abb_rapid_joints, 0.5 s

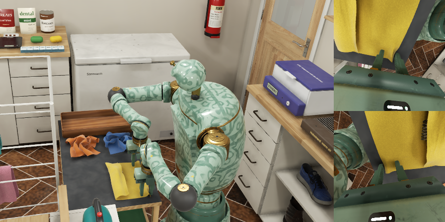R joints 97 16 -91 123 118 -112 53, 356 -16 13, 3 0 -100, 100 2 3, 32. L joints 99 53 -93 140 115 -106 31, 363 186 13, 3 0 -100, -100 0 -3, 30. Torso joints 218. Base. Camera 712 1372 1132, -28 -82 -50, -96 28 8
T_ROB_R: MoveAbsJ [96.8,15.9,-91.0,123.3,118.1,-112.0,52.8], vmax, fine, tool0;
T_ROB_R: g_MoveTo 31.7;
T_ROB_L: MoveAbsJ [98.9,52.7,-93.2,139.9,114.8,-106.1,31.2], vmax, fine, tool0;
T_ROB_L: g_MoveTo 29.8;
Set_torso [217.7];
Set_base [0.0,0.0,0.0];

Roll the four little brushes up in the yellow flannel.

T_ROB_R: MoveAbsJ [96.1,16.1,-90.3,123.0,117.1,-113.5,53.2], vmax, fine, tool0;
T_ROB_R: g_MoveTo 17.1;
T_ROB_L: MoveAbsJ [98.8,52.6,-93.1,138.9,114.3,-106.1,30.5], vmax, fine, tool0;
T_ROB_L: g_MoveTo 13.2;
Set_torso [216.3];
